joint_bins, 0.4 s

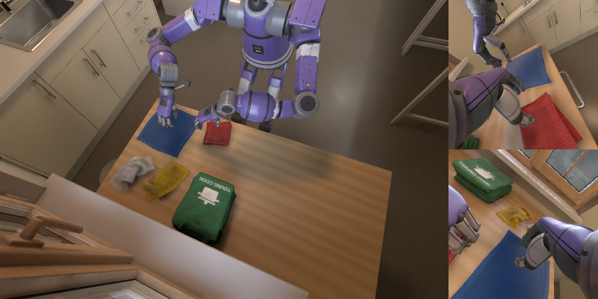R joints 62 59 -39 120 43 -78 45, 503 -243 943, 0 0 -100, 100 3 0, 31, tips 15 24 125, 21 70 126, 4 70 126, -13 69 122. L joints 86 22 -74 102 65 -62 0, 445 -93 907, 0 0 -100, -27 96 0, 60, tips 15 -9 124, 21 -85 126, 4 -85 125, -12 -85 122. Torso joints 441. Base. Camera 921 266 1816, -37 -24 -90, -39 92 -8

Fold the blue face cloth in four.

128 128 128 128 128 128 128 81 128 128 128 128 128 128 128 128 128 128 128 128 131 128 128 129 129 127 131 157 128 127 128 128 129 128 128 129 129 128 128 128 128 128 128 128
